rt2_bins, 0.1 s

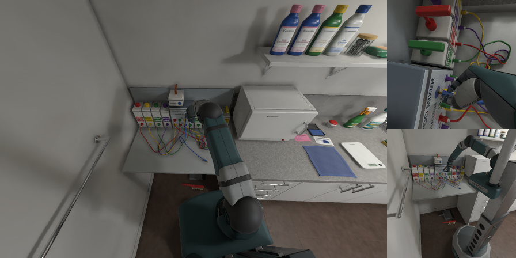R 801 85 1029, 74 47 -48, -18 -55 -82, 3, tips 18 35 124, 16 60 125, 7 45 63. Base. Head -10 49. Camera 17 160 1790, 64 -11 -76, -17 -99 0

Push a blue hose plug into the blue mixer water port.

0 129 128 128 128 128 128 255 128 128 128 128 128 128 128 128 128 128 128 128 128 128
